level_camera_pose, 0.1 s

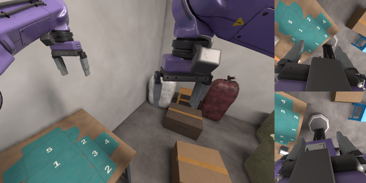R 105 160 202, 0 100 0, 100 0 -4, 94. L -275 143 393, 0 100 0, 100 0 -5, 94. Base. Head 3 32. Camera 702, 0 53 85, 100 0 0
R526540301500600500600500496094 L431536348500600500600500495094 B500500500 E500500

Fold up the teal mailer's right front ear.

B500500523
